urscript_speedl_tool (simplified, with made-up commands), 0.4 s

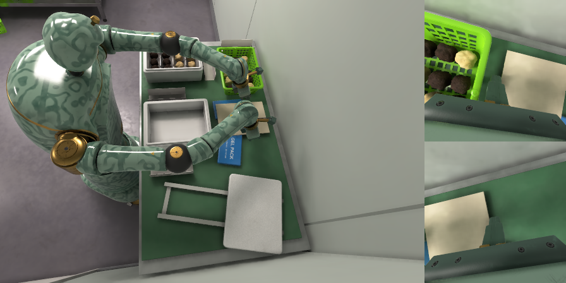R 267 868 433, 42 91 6, 12 0 -99, 0. L 244 871 630, 41 91 4, 13 -1 -99, 0. Base. Camera 921, 8 91 41, 100 -9 0

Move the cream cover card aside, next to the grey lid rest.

right: speedl(in_tool([-0.017, -0.010, 0.035, 0.00, 0.00, 0.00]), a=5)
right: rq_move(252)
left: speedl(in_tool([-0.017, 0.010, 0.034, 0.00, 0.00, 0.00]), a=5)
left: rq_move(255)
set_base([0.000, 0.000, 0.000])
